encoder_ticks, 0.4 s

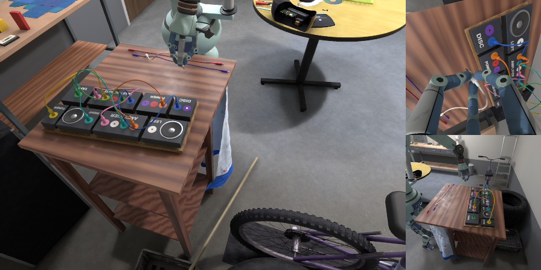R joints -26 17 97 -26 49 89, 502 173 1019, 29 -15 -95, 63 -72 31, 8, tips 0 -12 145, 10 4 146, -12 6 146. Torso joints 245. Base. Camera 1146 456 1478, -60 -21 -77, -27 96 -5
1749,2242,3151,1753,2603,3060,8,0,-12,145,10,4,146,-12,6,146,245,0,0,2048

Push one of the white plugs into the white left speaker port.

1784,2334,3029,1617,2560,2942,0,0,-9,144,2,1,141,-3,2,141,245,0,0,2048
